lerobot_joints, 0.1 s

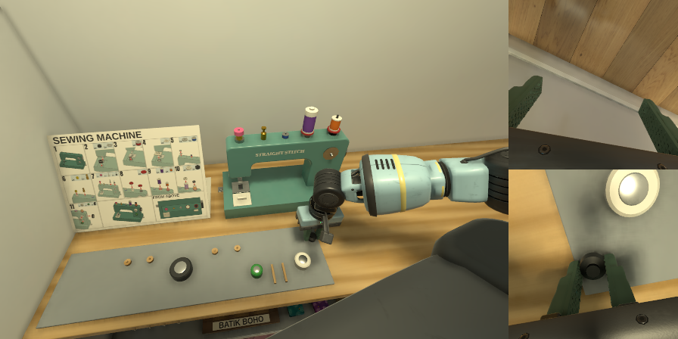R joints 89 61 -101 109 70 -67 67, 409 -320 797, 0 1 -100, 24 97 1, 26. L joints 3 7 0 33 2 -15 90, 46 355 372, 3 12 -99, -100 1 -3, 110. Torso joints 465. Base. Head -22 43. Camera 152 -31 1389, 68 -27 -68, -38 -93 0
{"right_j1.pos": 88.8, "right_j2.pos": 60.6, "right_j3.pos": -100.6, "right_j4.pos": 108.6, "right_j5.pos": 70.4, "right_j6.pos": -66.8, "right_j7.pos": 67.1, "right_grip.pos": 24, "left_j1.pos": 2.7, "left_j2.pos": 7.4, "left_j3.pos": 0.2, "left_j4.pos": 33.2, "left_j5.pos": 1.7, "left_j6.pos": -15.4, "left_j7.pos": 90.0, "left_grip.pos": 100, "t1.pos": 465.3, "forward.pos": 0.0, "left.pos": 0.0, "turn_left.pos": 0.0, "pan.pos": -22.0, "tilt.pos": 43.0}

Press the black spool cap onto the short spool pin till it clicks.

{"right_j1.pos": 91.3, "right_j2.pos": 62.1, "right_j3.pos": -98.7, "right_j4.pos": 109.2, "right_j5.pos": 73.5, "right_j6.pos": -69.8, "right_j7.pos": 64.8, "right_grip.pos": 16, "left_j1.pos": 2.7, "left_j2.pos": 7.4, "left_j3.pos": 0.2, "left_j4.pos": 33.1, "left_j5.pos": 1.7, "left_j6.pos": -15.4, "left_j7.pos": 90.0, "left_grip.pos": 100, "t1.pos": 465.3, "forward.pos": 0.0, "left.pos": 0.1, "turn_left.pos": 0.0, "pan.pos": -22.1, "tilt.pos": 43.0}
